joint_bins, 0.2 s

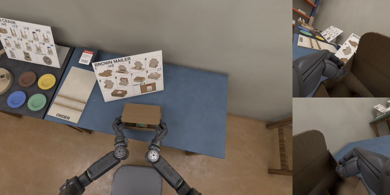R joints 3 22 -48 110 119 68 -23, 492 -106 121, 89 35 -27, 39 -92 8, 0, tips 15 35 103, 18 48 107, 2 44 105, -11 39 102, -22 39 92. L joints 2 21 -47 110 119 67 -23, 492 107 120, 89 -36 -27, -39 -92 -8, 0, tips 15 -36 103, 19 -49 107, 4 -47 106, -11 -42 103, -22 -39 91. Torso joints 783. Base. Camera 262 -45 1098, 36 3 -93, 10 -100 1

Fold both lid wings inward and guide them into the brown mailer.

126 130 128 126 126 127 131 0 128 128 128 128 128 128 128 129 129 128 130 129 128 128 128 126 130 128 126 126 126 133 0 128 128 128 128 128 128 128 128 128 128 128 128 128 128 128 128 128 128 128
